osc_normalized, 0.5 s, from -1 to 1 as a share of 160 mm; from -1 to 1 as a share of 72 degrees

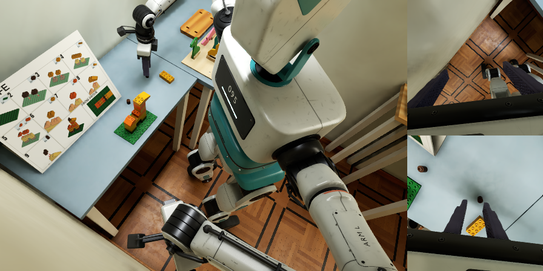R 261 -460 67, 0 0 -100, -36 -93 0, 37. L 355 261 235, 0 0 -100, 0 -100 0, 128. Base. Camera 412 307 927, -29 -40 -87, -93 33 16

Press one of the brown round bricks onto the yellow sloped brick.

[-0.006, -0.081, -0.130, 0.000, 0.000, 0.000, 0.41, 0.000, 0.000, 0.000, 0.000, 0.000, 0.000, -1.00, 0.000, 0.000, 0.000]
